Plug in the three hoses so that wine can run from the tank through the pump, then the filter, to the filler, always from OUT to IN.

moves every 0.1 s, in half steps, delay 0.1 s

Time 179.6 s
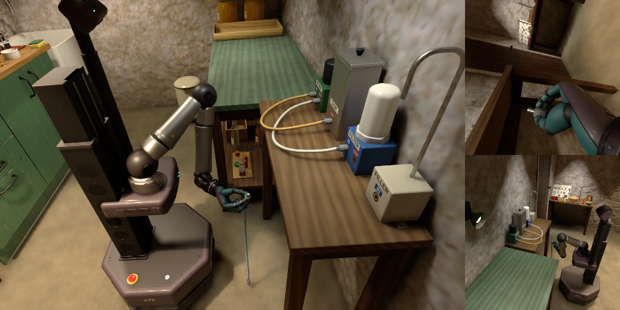C538 R498685426592468479490534406014t514530624i524558625m506561625r490543556l478542551e464615497

R498438500e498438500
R498440500e498440500
R500444498e500444500
R500446498e502448500
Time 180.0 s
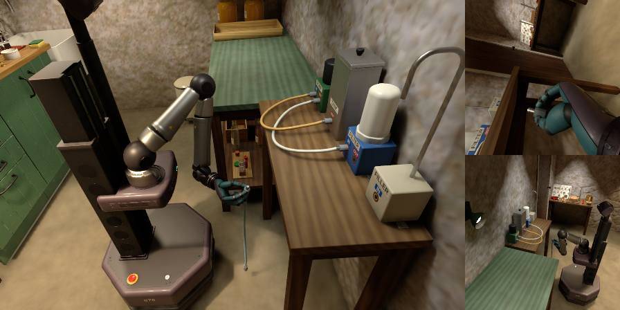C538 R498676426592468479490534406014t514530624i524558625m506561625r490543556l478542551e464605497

R500444498e502444500
R498440498e500442500
R498438500e498438498
R498440500e498440498
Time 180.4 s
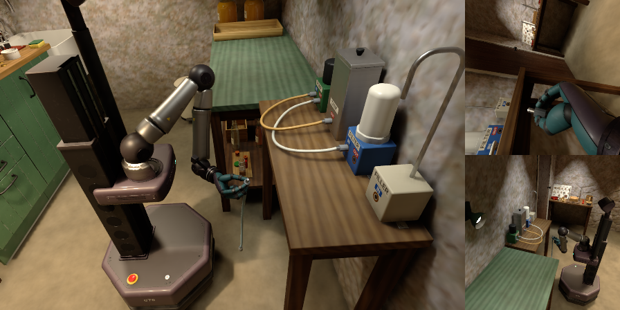C538 R498666426592468479490534406014t514530624i524558625m506561625r490543556l478542551e464596497

R498442500e500442500
R498444498e502446500
R498440498e500442500
R498442498e500442500
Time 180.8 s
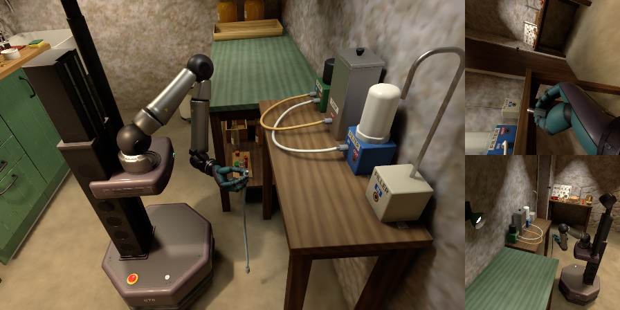C538 R498657426592468479490534406014t514530624i524558625m506561625r490543556l478542551e464587497

R498442498e500442500
R498444498e500444500
R498444500e500444500
R498442500e498442500
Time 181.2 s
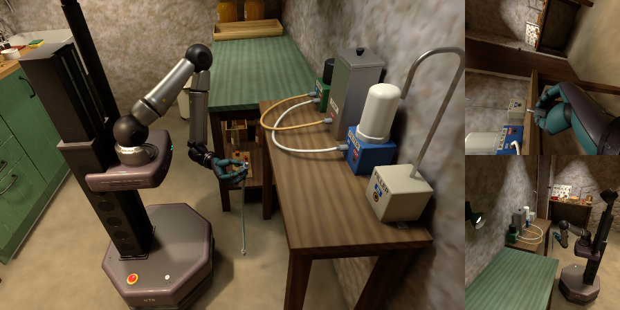C538 R498648426592468479490534406014t514530624i524558625m506561625r490543556l478542551e464578497

R498442500e498442500
R498442498e500444500
R498442498e500442500
R498444498e502444500
